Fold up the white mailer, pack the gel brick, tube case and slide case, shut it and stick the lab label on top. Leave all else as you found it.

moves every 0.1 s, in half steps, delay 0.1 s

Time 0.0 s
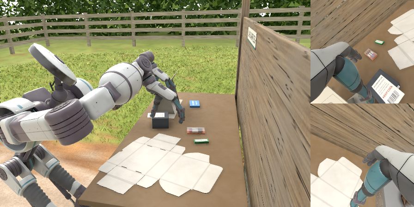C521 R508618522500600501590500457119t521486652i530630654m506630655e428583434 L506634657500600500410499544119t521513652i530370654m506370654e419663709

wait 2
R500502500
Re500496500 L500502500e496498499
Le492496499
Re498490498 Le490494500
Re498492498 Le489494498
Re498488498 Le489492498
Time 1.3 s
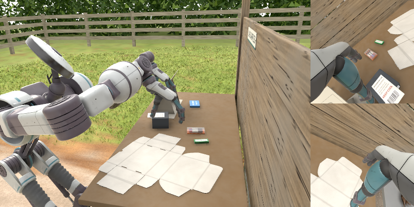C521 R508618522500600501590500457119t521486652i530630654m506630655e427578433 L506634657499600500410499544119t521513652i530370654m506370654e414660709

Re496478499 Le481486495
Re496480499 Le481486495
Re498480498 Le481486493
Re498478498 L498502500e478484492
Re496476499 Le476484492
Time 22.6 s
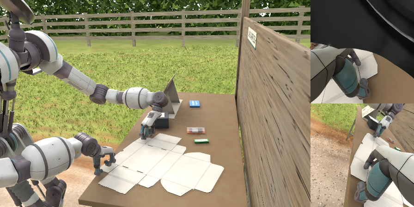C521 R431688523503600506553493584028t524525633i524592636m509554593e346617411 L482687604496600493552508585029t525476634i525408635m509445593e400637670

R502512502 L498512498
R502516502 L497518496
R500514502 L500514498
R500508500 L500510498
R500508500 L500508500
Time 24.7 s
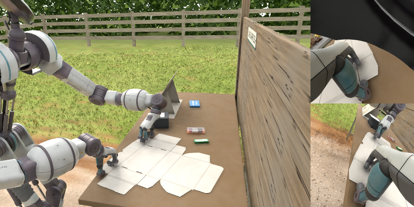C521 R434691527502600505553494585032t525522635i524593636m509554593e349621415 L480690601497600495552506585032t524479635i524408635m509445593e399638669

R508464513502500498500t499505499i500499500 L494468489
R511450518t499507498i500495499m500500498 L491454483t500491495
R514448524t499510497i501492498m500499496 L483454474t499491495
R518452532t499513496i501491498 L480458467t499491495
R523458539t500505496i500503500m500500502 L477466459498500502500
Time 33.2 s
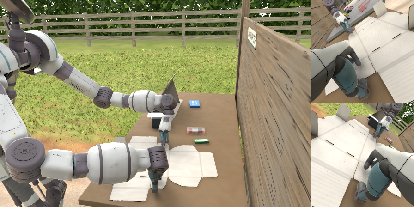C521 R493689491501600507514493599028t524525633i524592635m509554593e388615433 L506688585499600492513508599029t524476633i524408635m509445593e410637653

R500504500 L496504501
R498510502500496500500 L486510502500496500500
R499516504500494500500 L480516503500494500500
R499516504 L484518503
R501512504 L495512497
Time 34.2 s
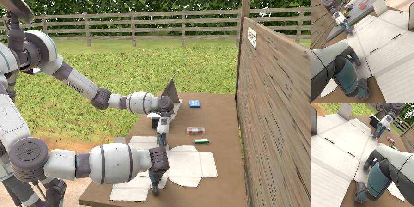C521 R493692494501600506511494599028t524524633i525591634m509554593e390617436 L503690583500600493510507599029t524477633i525409635m509445593e407640654

R501510518i500502501 L499510480
R501510516t499502500
Ri500502501 Lt500497499
Rt499504499 Lt500495499
Ri499501501
Rt499505498 Lt500494498
R502500512t499506498 L500502486
R502486510 L500488488t500493498
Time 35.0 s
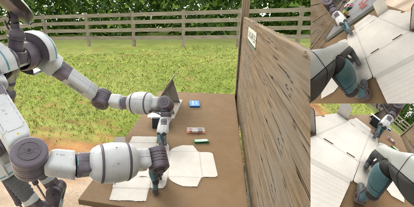C521 R493691495501600506512494599031t524522634i524592635m509554593e390617436 L503690582500600494510506599032t524479634i525408635m509445593e408640653

R502470512 L500472486t500493497
R503454518t499507497 L499456480t500492496
R501448528t499507496i500499499 L497448472
R500452538t499508495 L496452464t499492496
R504460546 L496460454
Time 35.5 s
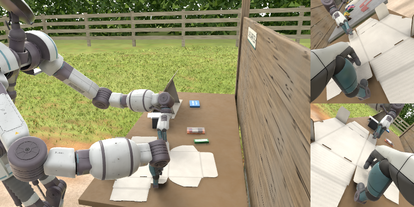C521 R494683496501600506512494599031t524522635i524593636m509554593e390615434 L503682581500600493510507599031t525477634i525408635m509445593e409639654

R504468550t501506497 L496470450t500494497
R505478552t501503499e518492509 L495478446
R504484550t501501501 L495486448t500497500
R506488535t501500502 L498492462t500499502
Rt500498502 L501490482t500504503
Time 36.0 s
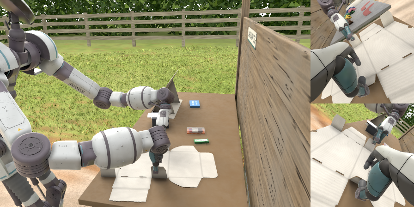C521 R494675507500600506511494599024t524529630i524592635m509554593e393612435 L501674570499600493510507599024t524470630i525408635m509445593e411638650

Rt500498502 Lt500505503
R498500500t500497502 L498502500
hold
Rt500498501 Lt500501500
hold
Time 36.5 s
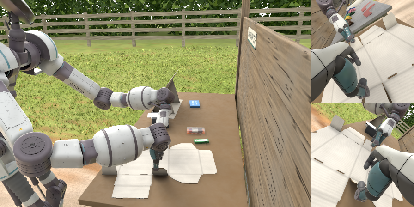C521 R495673509501600507511493599027t524526633i524592635m509554593e394612436 L501673568499600493510507599028t524475633i525408635m509445593e412638649

R500504500t500499500
L500502500
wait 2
L500502500
hold
R497506505502498500500 L499504496498498500500
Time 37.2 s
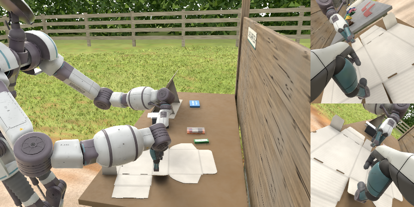C521 R495674509501600507511493599029t524524634i524592635m509554593e394612436 L502673568499600493510507599029t524475633i525408635m509445593e412638649

R493514519506492499500 L503512481494492501500
R490522534510486500500 L506520466490486502500
R490522548514482500500 L510522454486482500500
R491518552516482501500 L512520449484480499500
R489522553516480501500 L510524450484480499500
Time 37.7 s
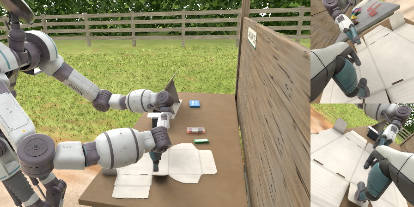C521 R494677515500599513503487599029t524524634i524592635m509554593e395616440 L503676562499599486502514599029t524475633i525408635m509445593e410641646

R490528546516482501500 L509528456484482499500
R490534538512484500500 L506536464487486498500
R493538528508490501500 L506538473491490497500
R497536519 L503534481496494499500
R500530512 L500528488
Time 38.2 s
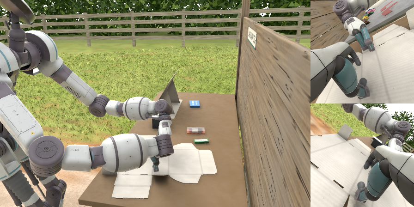C521 R491684527497597525489475596029t524524634i524592635m509554593e398622449 L505683551502597475489525596029t524475633i525408635m509445593e405647639

R501516506500500500500 L499516494
R502498498e503492493 L498500502
R502472486498502500500 L498474513502502500500
R504452473494506499500 L496452525506506499500
R505440459490514500500 L495438541510512500500
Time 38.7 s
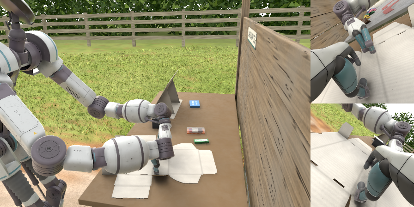C521 R491686527497597525489475596029t524524634i524592635m509554593e398622450 L505685550502597475488525596029t524475633i525408635m509445593e404648638

R507444444486518498500 L489444555514518502500
R508454428482522499500 L486454571519522503500
R500464417482520501500e473460438 L480462585518524501500
R477470400486518502500e455462426 L469470605514518502500
R455476390490512500500e435468418 L457478617511514502500
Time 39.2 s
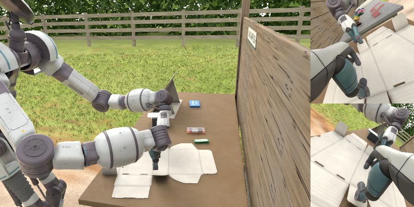C521 R493673512500599512504488599029t524524634i524592635m509554593e394614437 L502672565501599487503513599029t524475633i525408635m509445593e409640649

R439494382494508499500e421478420 L451494628508508501500
R436520385496504501500e422486432 L451518628504506501500
R440542388 L459542627
R451556401 L467558613
R463566425 L476570587502500502500
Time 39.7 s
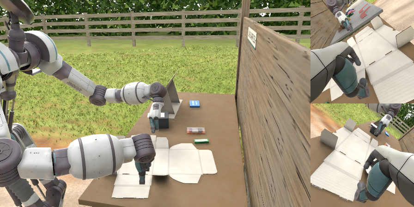C521 R479674483501600507511493599029t524524634i524592635m509554593e375609419 L491672596500600492510508599029t524475633i525408635m509445593e398639670

R477564451 L483568556502500502500
R490556477 L492556526
R497544494 L497544509
R500526502 L500526500
hold
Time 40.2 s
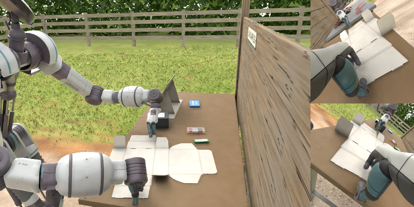C521 R473689472500600507511493599029t524524634i524592635m509554593e369613417 L488687609499600492510508599029t524475633i525408635m509445593e391641676

hold
hold
hold
hold
hold
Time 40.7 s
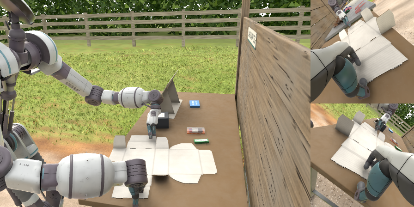C521 R473689472500600507511493599029t524524634i524592635m509554593e369613418 L488688609499600493510507599029t524475633i525408635m509445593e391641675

R500498500
L500498500
hold
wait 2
R513484516 L510484486
R526468534e528490511 L520468472500498500500
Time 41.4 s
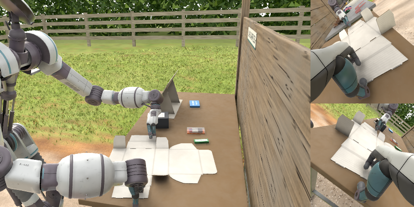C521 R473689472500600507511493599029t524524634i524592635m509554593e369613418 L488688609499600493510507599029t524475633i525408635m509445593e391641675

R542450558500498500500e548488520 L533456454
R553450572500496500500e560492532 L540462447500498500500
R565466586e573504550 L542476438500498500500
R574486589500498500500e578508566 L545486440500498500500
R566512580e570514567 L541506444
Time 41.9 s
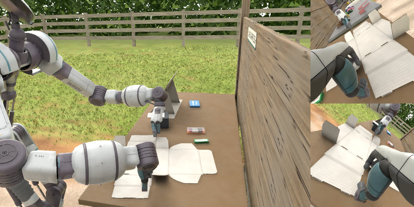C521 R484679486500600507509493599029t524524634i524592635m509554593e381611424 L495680598499600493509507599029t524475633i525408635m509445593e400639668

R552526564 L533522454
R527536538 L519532468
R510538523 L507532479
R502526522 L497522472
R500512538 L494512454
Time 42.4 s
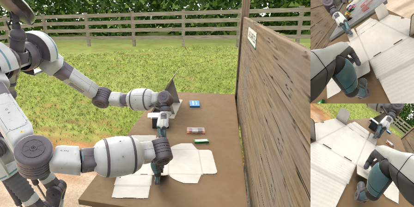C521 R495686500500600507509494599029t524524634i524592635m509554593e393615437 L503684588499600493508507599029t524475633i525408635m509445593e406639658

R501494544 L496492440
R503482542 L498482440
R502474538 L496474440
R500468536502498500500 L496470442498498500500
R496470533506492499500e509492505 L501468447494492501500
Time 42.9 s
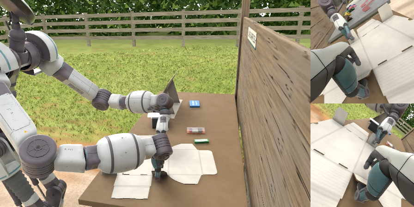C521 R496684510500600507509493599029t524524634i524592635m509554593e395617440 L501683575499600493508507599029t524476633i525408635m509445593e408641652

R490470534512486500500t500500499 L508470450488486500500
R488478539516484499500 L512478451484482501500
R488490547516482501500 L510490452484482499500
R488506549514482502500 L512506451486482498500
R490520548514482502500 L513520455486482498500
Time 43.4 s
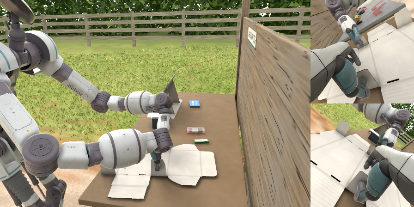C521 R494678520500599516498484599029t524524633i524592635m509554593e397617443 L503677561500599484497516599029t524476633i525408635m509445593e407643646

R490534538513484502500 L510534464487484498500
R493538532511488502500 L505538471489488498500
R497534521 L503536481
R498530513 L502530487
R499518506500500500500 L499520492
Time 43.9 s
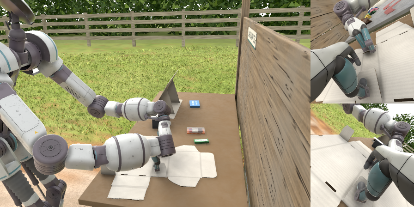C521 R492685529496597525487474596029t524524633i524592635m509554593e400623452 L505684552503597475486526596029t524476633i525408635m509445593e403648640

R500504500t500501501 L498506498
R502480489498502498500e499486482 L498480511502502500500t501501500
R504456477496506499500e496474466 L498454523504504499500
R505440461490512500500 L495440539508510501500
R507442446486516498500 L490440550513516502500
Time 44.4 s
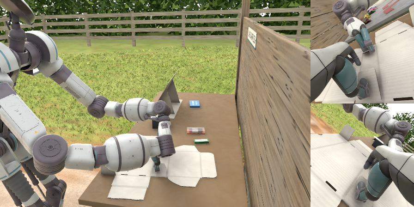C521 R492683528497597524488476596028t524525634i524592635m509554593e399621450 L505682553503597476487524596029t525476633i525408635m509445593e404648641

R511452431484520499500t500499500 L487450567516522501500
R507462420484522499500 L481460580518524501500t500499500
R486468403486520500500e459466428 L468468601516520501500t499499500
R461472389488514500500e441466417 L455472615513514502500
R443490380492508501500e429474417 L446490625509510503500
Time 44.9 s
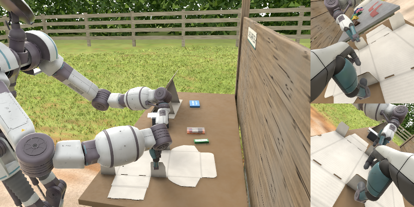C521 R493672510500599511504489599029t524524634i524592635m509554593e393613436 L500671572501599488503512599029t525476633i525408635m509445593e407640653

R439514381496504501500e425484430 L448510626
R444540386e429494443 L454538625
R452552395 L463554618502502502500
R462564419 L471568592
R475564446 L482566562
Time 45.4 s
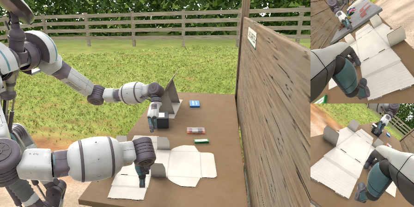C521 R479676481501600507508493599029t524524634i524592635m509554593e375609419 L489675602500600492508508599029t524476633i525408635m509445593e394639674

R489556473 L491558530
R496550490 L496550511
R502528502 L500528500
hold
hold
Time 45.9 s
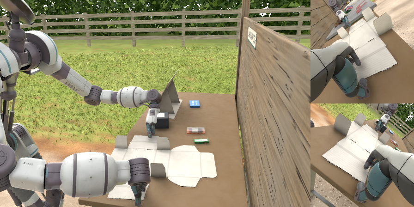C521 R475689473500600507508493599029t524524634i524592635m509554593e372613419 L486688611499600493508507599029t524476633i525408635m509445593e388641677

hold
hold
hold
R498502500500502500500 L504502499
R482508503500508500500 L518508499500506500500
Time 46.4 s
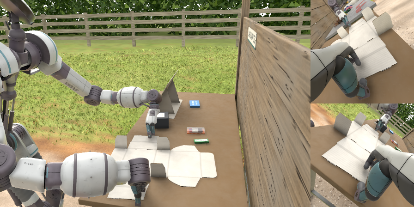C521 R475689473500600507508493599029t524524634i524592635m509554593e372613419 L486688611500600493508507599029t524476633i525408635m509445593e388641677

R469516507500514500500 L530516499500512500500
R475516506 L526514500500512500500
R490512504500504500500 L512510498
R500510510 L501508492
R501510518 L497512482
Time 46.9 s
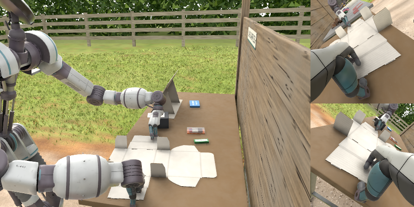C521 R471691474501600507515493599029t524524633i525592635m509554593e367614417 L491690610499600493515507599029t524476633i525408635m509445593e394640673

R502508522i500501501 L496512478
R503508520 L496510478
R505508517 L499508482i499498501
R505508519i499502501 L499508480i499498501
Rt500503499
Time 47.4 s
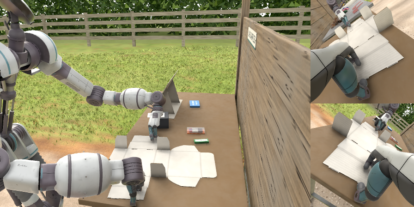C521 R471691477501600506515494599030t524522634i525591635m509554593e367614418 L490690608500600494514506599030t524478634i525409635m509445593e394640672

L497510484t500497499
Rt499505498 Lt500496499
Rt499506498 Lt500495498
Lt500494498
R502502514t499507497 L498504488
R500490510t499507497 L500492490t500493498
R500474510t499508497 L500476488
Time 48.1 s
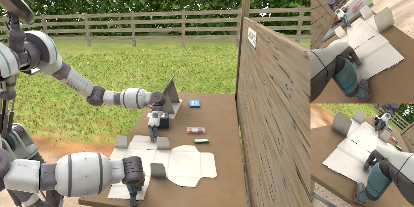C521 R471691477500600505515495599032t524521635i524593635m509554593e367614418 L490690607499600494514506599032t524478635i524407635m509445593e394641672

R503458516t499508496 L499460484t500493497
R504450526i500499500 L496450476t500492496
R502454536t499508496 L494454466t499491495
R503460544 L495460458i500501500
R506468550t499507496 L494468450
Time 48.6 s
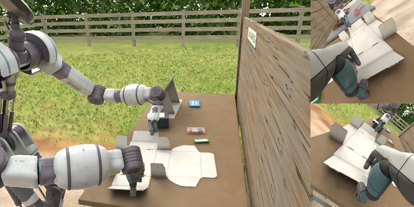C521 R471680480501600506515494599028t524525633i524592636m509554593e367611416 L490679605500600494514506599029t524476633i524407635m509445593e396639673

R509470543t500503498e517492505 L496470454t500501500
R507470541t500497502e517490505 L495468456t500504502
R502482536t501495503 L492482465t500505503
Rt500495503 L495494483t500503502
Rt500497501
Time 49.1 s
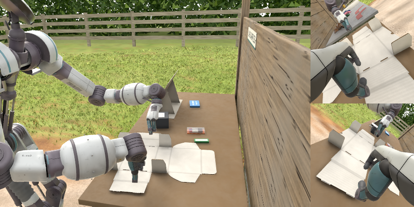C521 R473674491501600506515494599026t524526632i524592636m509554593e371610417 L488673594499600493514507599028t524475633i524408635m509445593e398639669

hold
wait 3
R498502500
hold
hold
hold
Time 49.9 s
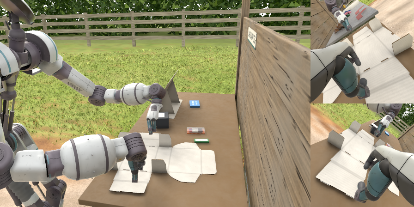C521 R473674491501600507515493599028t524525633i524592636m509554593e371610417 L489673594499600493514507599028t524475633i524408635m509445593e398639669

R497508484 L501506516
R497514468 L501512532
R495520458 L503518542
R496516462 L505516540
R495496472 L505492530
R498468488 L501462516498496502500
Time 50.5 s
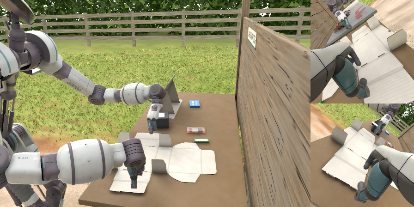C521 R472677484501600507515493599028t524525633i524592636m509554593e369610416 L489676601499600493515507599028t524475633i524408635m509445593e397639672

R498448513498502498500 L487444498490482510500
R495446539496506499500 L471448487481466519500
R490450575496508499500e512486498 L456458477471448529500
R491454603493510497500e521490507 L449464472463438535500
R488466622493512495500e529502517 L449474472463440535500
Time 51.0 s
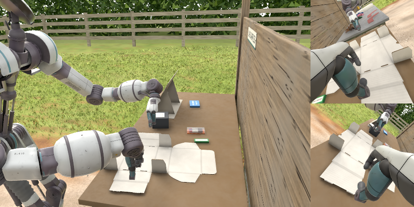C521 R471666490502600505518495598028t524525633i524592636m509554593e369607414 L485665599491598481492519598028t524475633i524408635m509445593e391641675

R489474626493512495500e535512527 L455480475469448530500
R489492626495512495500e541520536 L466484479475462522500
R491510623495510495500 L477490484482474515500
R490520611495508497500 L488496492491486508500
R492520595495508497500
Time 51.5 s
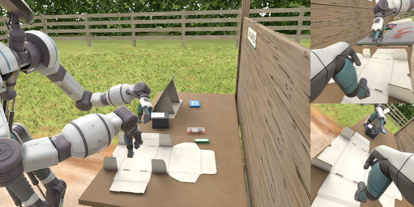C521 R469662520505600498528500596028t524525633i524592636m509554593e378610421 L474659592482586453450533580028t524475633i524408635m509445593e371650676

R494514572
R495512552500504498500
R496506525500502498500
hold
hold
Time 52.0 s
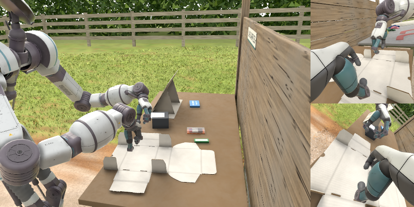C521 R468666537507600495532502595028t524525633i524592636m509554593e384615430 L474659592482586452448533578028t524475633i524408635m509445593e370651676

hold
hold
R498502474502498502500 L494510525509512492500
R492502442505496503500 L487520553521524482500
R488502407509494505500 L480528587534538472500
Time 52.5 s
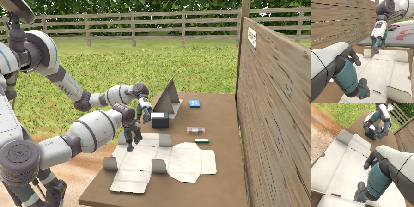C521 R467666536507600496532502595028t524525633i524592636m509554593e384615429 L473660593482587453450533580028t524475633i524408635m509445593e370650677

R485504389511492506500 L476540599541546469500
R484508373511492506500e432466436 L481564603541546469500
R484512369511492506500 L487588591536540474500
R482524369507494505500 L495598566525528482500
R481540373505496505500 L500590538514516489500
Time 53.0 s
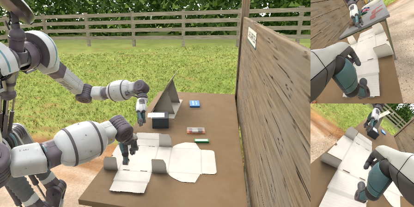C521 R463667508503600504526495597028t524525633i524592636m509554593e368608414 L470674618496599486488514598028t524475633i524408635m509445593e370640691

R482552379 L501572516508508497500
R483558389 L501552504
R488560417e469496487 L500530498502500500500
R491562447 L499518494
R496556478 L495508485500506500500
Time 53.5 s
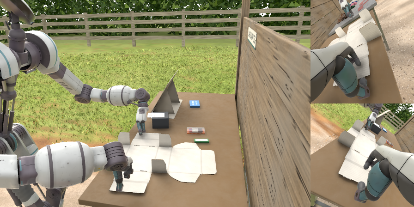C521 R459679480501600507524493597028t524524633i524592636m509554593e355606408 L470690623500600493496507600028t524475633i524408635m509445593e368642690

R499546492 L493502473500512500500i500499500
R502526500 L490502465500514500500
R500510500 L490502463500514500500
L490502465500516500500
L491502469500516500500
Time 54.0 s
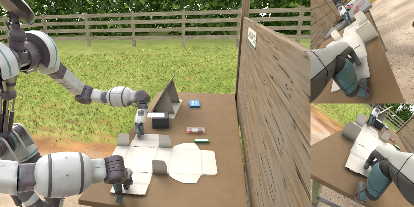C521 R458688477501600507524493597028t524525633i524592636m509554593e354609409 L468691617500600493505507600028t524476633i525409635m509445593e371642688

L492502477500516500500i500499500
L493502483498514502500i500499500
hold
L499502496500504500500
hold
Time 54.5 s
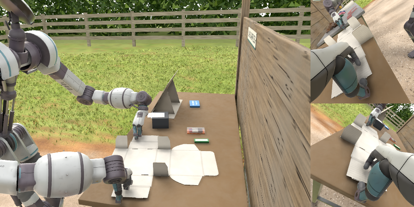C521 R458689477501600507524493597028t524525633i524592636m509554593e354609409 L466690612499600493516507598029t524476633i525408635m509445593e374643685

hold
Lt500500499
Li500501500
R502500500
Li500501501
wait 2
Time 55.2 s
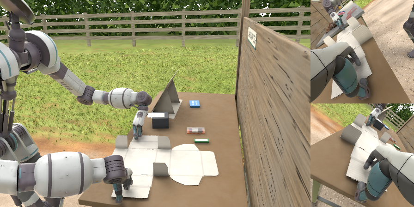C521 R458688477501600507524493597028t524525633i524592636m509554593e354609409 L466691612499600493517507598029t524476633i525408635m509445593e374643685

R490506502502492500500 L503500504498496500500t499500500
R470516503506480499500 L510496512494490501500
R464522504506476499500 L513498514494488501500
R478518504504484499500 L510504509
R494510503 L502508502t501500501i500499500
R498510500 L500510500
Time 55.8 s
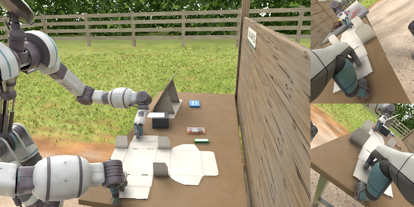C521 R453691478501600510512490599028t524525633i524592635m509554593e353611409 L468690614499599490511511599029t524476633i525409636m509445593e373643685

R499510504 L499510494
R500510512t501499501i500500499 L500510486
R501508520 L499508480
R502508522t501499502 L498508478
R503506520 L499506482i500500499
